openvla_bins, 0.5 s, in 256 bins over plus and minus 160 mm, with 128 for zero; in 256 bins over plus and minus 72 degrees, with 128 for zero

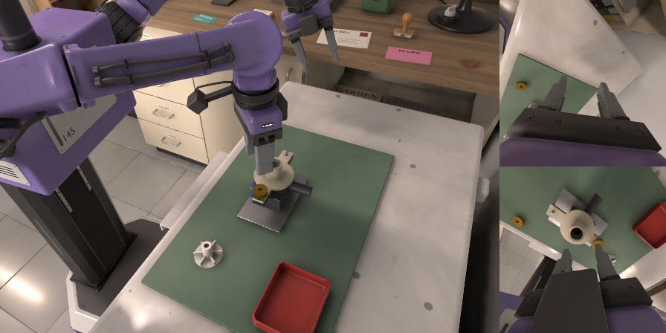R 16 -17 632, 6 69 72, 32 67 -67, 44. L 154 -235 801, 38 72 58, 92 -25 -29, 57. Camera 582, -5 -70 -71

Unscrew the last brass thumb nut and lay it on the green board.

127 144 120 128 134 135 121 128 128 128 128 128 128 154
